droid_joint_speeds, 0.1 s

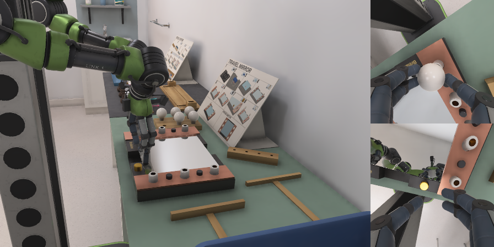R joints -13 -35 112 40 -84 76, 194 -123 132, 0 0 -100, 34 -94 0, 31, tips 0 -24 145, 12 23 146, -12 23 146. L joints -32 -31 106 -26 -76 -87, 223 144 101, -15 -20 -97, 56 79 -26, 37, tips 0 27 145, 12 -28 147, -12 -27 146. Torso joints 837. Base. Camera 90 -908 505, 27 89 -37, 96 -28 3

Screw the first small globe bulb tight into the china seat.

[0.00, 0.00, 0.00, 0.00, 0.00, 0.00, 0.76, 0.000, 0.000, 0.000, 0.000, 0.000, 0.000, 0.000, 0.000, 0.000, 0.08, -0.03, 0.03, 0.39, 0.78, -2.02, 0.82, 0.000, 0.000, 0.000, 0.000, 0.000, 0.000, 0.000, 0.000, 0.000, 0.000, 0.000, 0.000, 0.00]
